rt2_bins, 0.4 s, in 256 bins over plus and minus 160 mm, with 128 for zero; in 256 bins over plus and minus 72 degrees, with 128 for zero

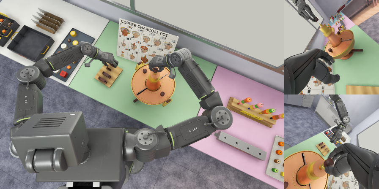R 457 -273 390, -1 0 -100, 35 94 -1, 19, tips 12 22 104, 20 54 105, 5 53 105, -8 35 47, -18 35 43. L 543 -9 263, -1 -9 -100, 8 99 -9, 37, tips 13 -15 104, 20 -64 105, 6 -65 105, -8 -33 55, -18 -33 50. Base. Camera 92 -200 1228, 26 0 -96, -1 -100 0

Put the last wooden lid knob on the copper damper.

0 128 128 126 128 128 128 240 128 128 128 128 128 128 128 128 128 128 128 128 128 128 128 128 128 128 128 128 128 138 128 128 128 128 128 128 128 128 128 128 128 128 128 128 128 128 128 128
